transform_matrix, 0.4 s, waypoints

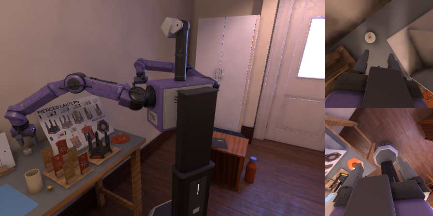R 467 62 266, 0 0 -100, 0 -100 0, 94. L 354 780 88, 31 -2 -95, -22 -97 -5, 54. Base. Camera -759 550 607, 83 -45 -33, -48 -88 1
right matrix: 1.000 -0.001 -0.002 0.467 -0.001 -1.000 0.000 0.062 -0.002 0.000 -1.000 0.266; gripper: 0.094
left matrix: 0.925 -0.216 0.313 0.354 -0.222 -0.975 -0.019 0.780 0.309 -0.052 -0.950 0.088; gripper: 0.054
base: 0.000 0.000 0.000

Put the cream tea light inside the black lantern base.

right matrix: 1.000 -0.001 -0.001 0.468 -0.001 -1.000 0.001 0.061 -0.001 -0.001 -1.000 0.266
left matrix: 0.791 0.229 0.568 0.381 0.179 -0.973 0.143 0.797 0.585 -0.011 -0.811 0.071
